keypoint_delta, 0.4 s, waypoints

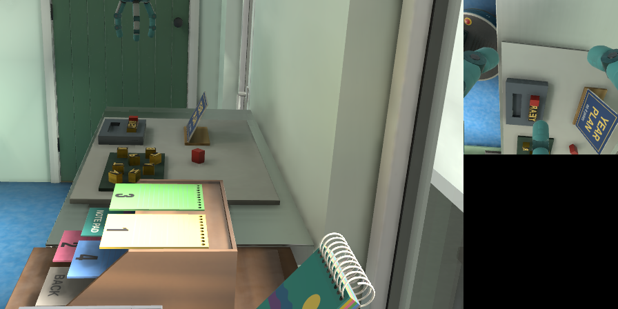R -286 245 1828, 0 100 0, 95 0 -31, 96, tips 0 -52 159, 49 28 158, -52 30 157. Camera 517, 2 33 95, 100 -5 0

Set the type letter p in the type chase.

R500500500561500480439500520t500538493i465479495m517491496
